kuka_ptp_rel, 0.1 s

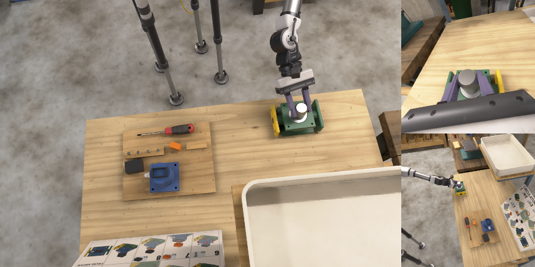R joints -76 93 110 116 153 32 -71, 825 125 90, 83 -12 -55, -14 -99 -1, 39. Torso joints 665. Base. Camera 1072 -255 995, -34 6 -94, 43 90 -9

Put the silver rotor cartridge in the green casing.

PTP_REL {A1 0.01, A2 -0.08, A3 -0.06, A4 0.16, A5 0.07, A6 0.21, A7 -0.03}
GRIP(29.0)
